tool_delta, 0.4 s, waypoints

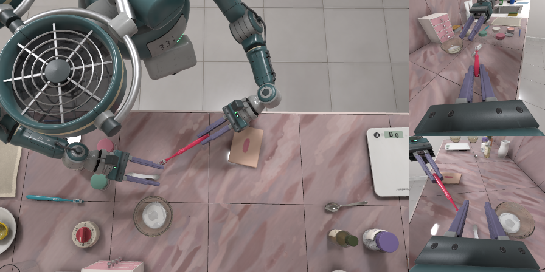R -151 906 99, 85 49 -17, -21 4 -98, 38. L -18 912 210, -81 39 -44, -47 0 88, 13. Camera 1012, -2 97 23, 100 2 0

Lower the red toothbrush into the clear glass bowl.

R491540488455500530500 L500500500500500500495
